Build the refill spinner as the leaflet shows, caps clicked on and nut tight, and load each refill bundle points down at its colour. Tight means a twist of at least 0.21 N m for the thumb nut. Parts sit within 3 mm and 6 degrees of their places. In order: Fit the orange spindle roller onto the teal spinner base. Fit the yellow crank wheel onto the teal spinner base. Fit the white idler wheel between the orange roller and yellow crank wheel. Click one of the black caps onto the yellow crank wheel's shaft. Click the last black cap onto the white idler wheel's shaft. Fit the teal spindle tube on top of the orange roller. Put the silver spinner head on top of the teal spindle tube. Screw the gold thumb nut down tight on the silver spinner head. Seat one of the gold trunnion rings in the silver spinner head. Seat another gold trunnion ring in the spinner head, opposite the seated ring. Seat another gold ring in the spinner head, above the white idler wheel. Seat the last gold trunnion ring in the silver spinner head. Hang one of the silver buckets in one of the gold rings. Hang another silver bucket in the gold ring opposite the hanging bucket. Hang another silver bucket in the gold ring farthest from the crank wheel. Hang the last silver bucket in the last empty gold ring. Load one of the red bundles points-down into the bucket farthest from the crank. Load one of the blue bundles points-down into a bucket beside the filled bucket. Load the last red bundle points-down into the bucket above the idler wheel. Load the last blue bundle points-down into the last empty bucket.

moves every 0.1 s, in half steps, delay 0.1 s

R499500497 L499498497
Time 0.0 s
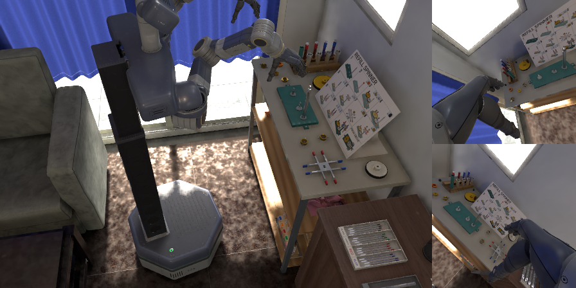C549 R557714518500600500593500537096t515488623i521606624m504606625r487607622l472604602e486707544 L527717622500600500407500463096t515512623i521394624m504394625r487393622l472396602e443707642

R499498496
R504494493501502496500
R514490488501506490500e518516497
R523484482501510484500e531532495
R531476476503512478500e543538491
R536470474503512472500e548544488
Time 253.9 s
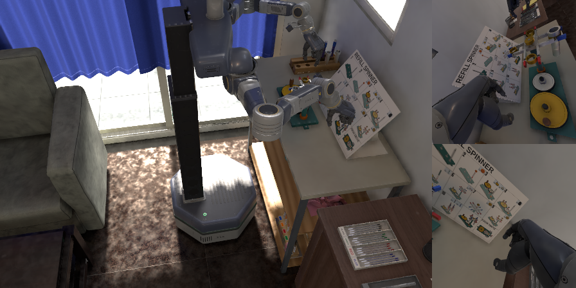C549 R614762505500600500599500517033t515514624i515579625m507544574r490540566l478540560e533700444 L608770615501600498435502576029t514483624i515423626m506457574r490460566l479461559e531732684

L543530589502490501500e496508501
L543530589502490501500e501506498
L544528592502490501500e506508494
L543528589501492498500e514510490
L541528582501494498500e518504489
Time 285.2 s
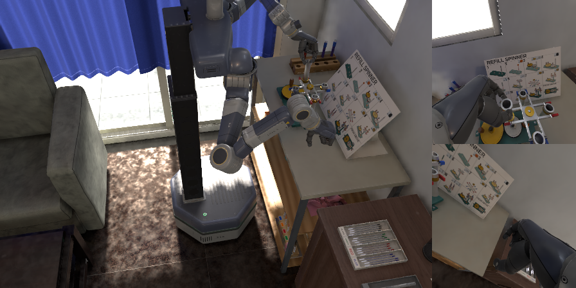C549 R589758474500600500599500517033t515514624i515579625m507544574r490540566l478540560e502751450 L595744580515589456405500468014t515475624i515437625m506455563r490458556l478458551e550705672

hold
hold
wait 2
L497506503
L497516503
L497534501e501516503
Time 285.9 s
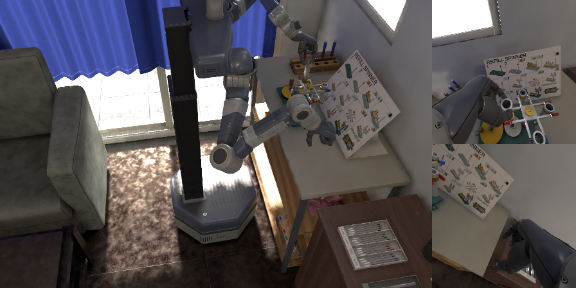C549 R588758474500600500599500517033t515514624i515579625m507544574r490540566l478540560e502751450 L595745581515589456405500468014t515475624i515437625m506455563r490458556l478458551e550706672

L497550501e503520499
L497560501e503528499
L497564501e504540501
L497556501e504538501
L497542503e498524499
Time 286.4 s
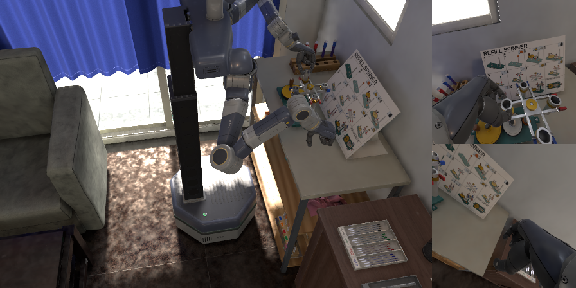C549 R589757474500600500599500517033t515514624i515579625m507544574r490540566l478540560e502750450 L595759580514589456405500468014t515475624i515437625m506455563r490458556l478458551e550713672

L497524501e502510501
L497504501e500502500
hold
Lt503480494i503518494r500499499
Lt502485496i502513496
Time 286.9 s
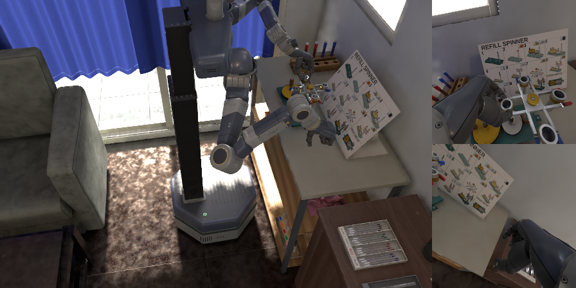C549 R589757474500600500599500517033t515514624i515579625m507544574r490540566l478540560e502751450 L595765580515589456405500468014t515475624i515437625m506455563r490458556l478458551e550716672

Lt501495499i501505499r499500500
L499496502t499501500i500499500r500501500
Lt499503500i500498500
L497492501t500503500i500497500
L497478501t500504500i500497500
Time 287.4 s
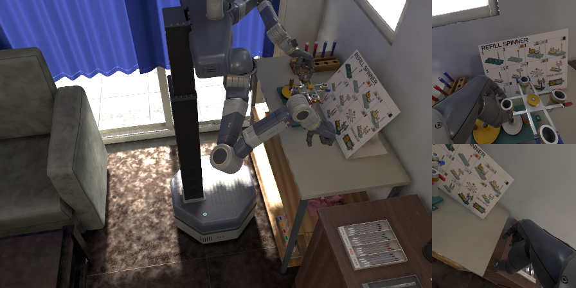C549 R588758474500600500599500517033t515514624i515579625m507544574r490540566l478540560e502751450 L595765581515589456405500468016t515476624i515435625m506455563r490458556l478458551e550716672

L499464508500502500500i500495500m500500501r500500501l500500501
L510470535504508501500t500501500m500501506r500502503l501502503
L522484564508514502500t500499500i500497500m500502507r500501506l501502505e442474551
L529498585510520503500m500501507r500501504l500501504e428482555
L532508596511524504500m500500506l500501502e425490549
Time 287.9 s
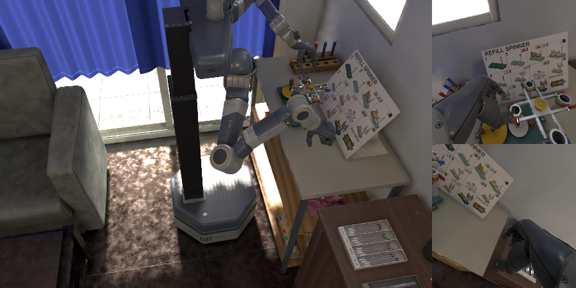C549 R588758474500600500599500517033t515514624i515579625m507544574r490540566l478540560e503751450 L598759588511590458404500473022t515480624i515429625m506457568r490460559l479460554e544711678

L533514599514524502500r500500502l500500502e432492541
L533516595515526500500e445494528
L533516593515528500500r500500502e455500521
L533516595517530499500m500500501r500500502l500500502e465510516
L533514595518530497500r500500502e475516511
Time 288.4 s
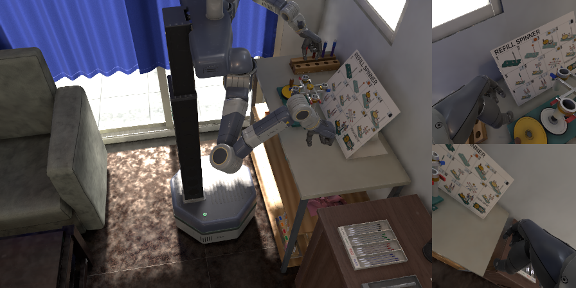C549 R588758475500600500599500517033t515514624i515579625m507544574r490540566l478540560e502751450 L607763614500595469400499497021t515479624i515428625m507457573r490460563l478460557e526709688

L533516595516530497500r500500502e486520506
L532516596516530497500l501500501
L531514594516530497500r500500501
L531516594516528495500
L531516594516528495500e510526495
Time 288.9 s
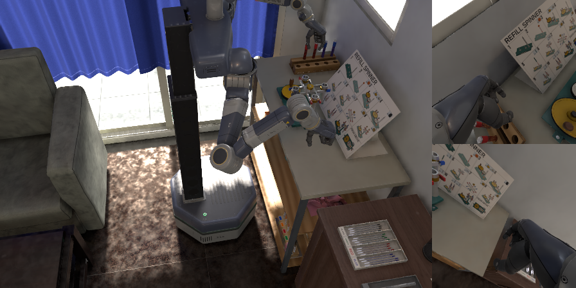C549 R588757475500600500599500517033t515514624i515579625m507544574r490540566l478540560e503751450 L616768642495599484403499525021t515479624i515428625m507457574r490460566l479461560e522716690

L531516594514526494500e520518492
L531516592514524494500
L529518587513522494500
L525520573510518495500
L513528544506510496500
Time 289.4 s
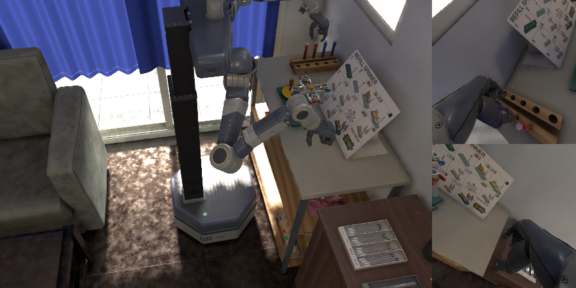C549 R588757475500600500599500517033t515514624i515579625m507544574r490540566l478540560e502751450 L625772668498600497412500547021t515479624i515428625m507457574r490460566l479461560e527723687

L503530518503506497500
L498520506
hold
hold
hold
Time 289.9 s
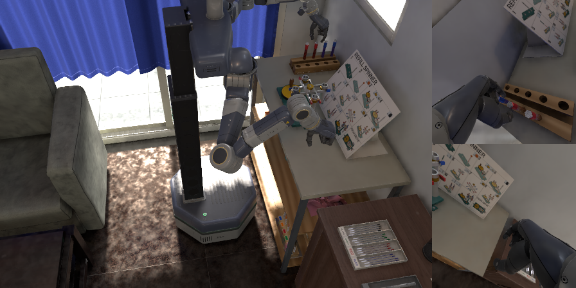C549 R588757475500600500599500517033t515514624i515579625m507544574r490540566l478540560e502751450 L628778674500600500415500552021t515479624i515428625m507457574r490460566l479461560e530727686

L498498499
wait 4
L499498497
hold
hold
hold
L498516499t500496500i500505500
